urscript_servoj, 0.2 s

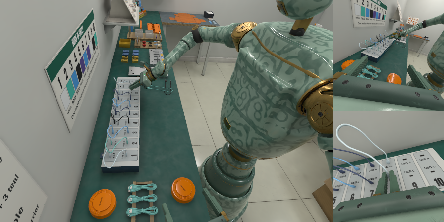R joints 58 68 -90 96 7 -35 103, 551 -414 93, 81 -3 -58, -4 -100 0, 9. L joints 3 52 4 94 157 -92 123, 409 312 227, 22 -95 -21, -97 -23 -1, 110. Torso joints 382. Base. Camera 532 495 717, -17 -73 -66, -99 15 9
servoj([1.0134, 1.1797, -1.5680, 1.6796, 0.1203, -0.6193, 1.7920]) # right
rq_move(234) # right
servoj([0.0469, 0.9110, 0.0736, 1.6382, 2.7387, -1.6123, 2.1506]) # left
rq_move(0) # left
set_torso([0.382])
set_base([0.000, 0.000, 0.0000])

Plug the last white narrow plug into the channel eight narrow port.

servoj([0.9981, 1.1589, -1.5624, 1.6463, 0.1015, -0.6101, 1.8008]) # right
rq_move(254) # right
set_base([0.000, 0.000, 0.0001])
